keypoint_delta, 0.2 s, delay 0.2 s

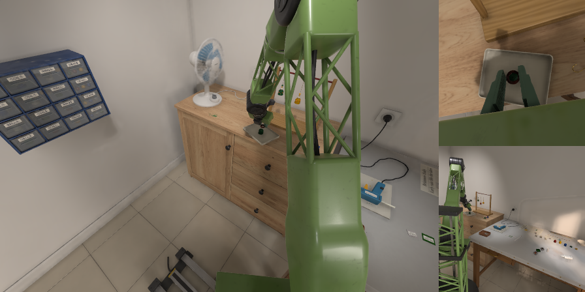R 242 585 824, 34 83 44, 79 0 -61, 25. Base. Head 5 42. Camera 1462, 0 67 74, 100 0 0

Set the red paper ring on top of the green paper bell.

R497518502504500497497500502 B500500500 E501500
